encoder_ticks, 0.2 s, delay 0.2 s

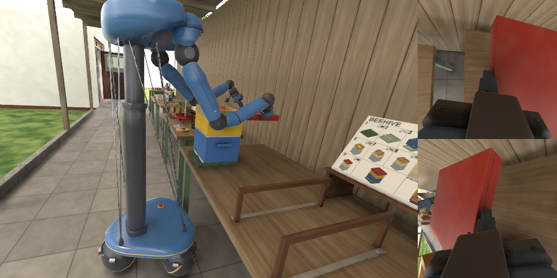R joints 11 25 96 42 -86 0, 676 -181 1021, 57 57 -60, 20 -80 -56, 0. L joints -2 40 80 18 -88 -10, 747 130 1030, 50 -32 -81, -33 -93 16, 0. Torso joints 670. Base. Camera -298 -1105 1227, 50 82 -29, 87 -49 9
2174,2334,3143,2523,1070,2043,0,2030,2505,2962,2248,1045,1929,0,670,0,0,2048

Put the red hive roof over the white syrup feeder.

2170,2330,3136,2532,1081,2035,0,2027,2500,2960,2261,1052,1925,0,715,0,0,2048
